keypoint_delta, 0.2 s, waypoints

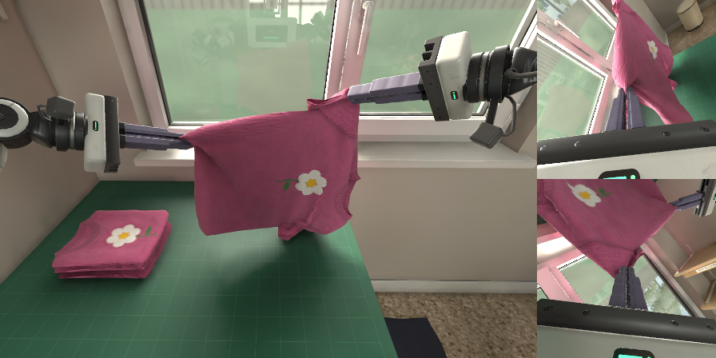R 164 138 468, -69 32 65, -63 -71 -31, 3. L -178 235 471, 79 36 50, 20 61 -76, 4. Base. Head 0 35. Camera 1322, 0 57 82, 100 0 0

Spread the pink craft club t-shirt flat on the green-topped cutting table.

R499517484492502490498509492 L496516482497506499503509490 B500500500 E500499
